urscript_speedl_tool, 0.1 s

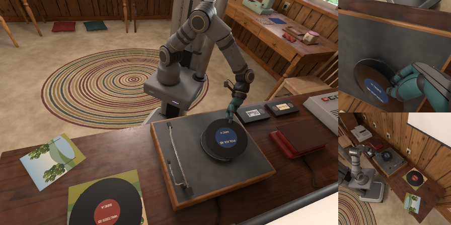R 327 560 451, -27 13 -95, 4 99 13, 0, tips 13 34 104, 18 45 105, 3 44 105. Camera 718, 8 75 65, 99 -10 0

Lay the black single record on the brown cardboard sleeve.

speedl(in_tool([0.000, -0.016, 0.003, 0.00, 0.00, 0.00]), a=5)
rq_move(255)
set_thumb([0.000, 0.000, 0.000])
set_index([0.000, 0.000, 0.000])
set_middle([0.000, 0.000, 0.000])
